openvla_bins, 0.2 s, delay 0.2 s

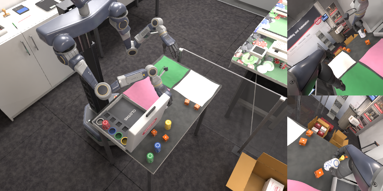R 139 36 1414, 2 60 80, 70 56 -45, 31, tips 16 24 124, 24 68 125, 6 72 125, -10 42 56, -22 42 51. L 184 -293 1570, 21 79 58, -52 -41 74, 96, tips 15 12 123, 21 -106 124, 4 -106 125, -13 -107 122, -28 -104 102. Base. Camera 1284, -2 -60 -80

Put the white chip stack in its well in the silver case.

100 114 136 128 125 124 42 128 128 128 128 128 128 128 128 128 128 128 128 128 128 128 128 128 128 128 128 128 255 128 128 128 128 128 128 128 128 128 128 128 128 128 128 128 128 128 128
